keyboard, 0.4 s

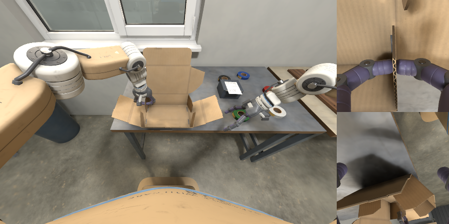R 288 460 310, -53 84 6, -39 -18 -90, 114, tips 0 -66 146, 0 65 147. L -126 483 430, 1 99 16, -100 0 1, 0, tips 0 9 128, 0 -5 130. Base. Head 0 52. Camera 536, 0 79 61, 100 0 0

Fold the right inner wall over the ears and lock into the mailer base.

R> a64 r21 w2 i3 e2 l2 z4 thumb 0 -2 0 index 0 2 0 L> thumb 0 -2 -1 index 0 1 0
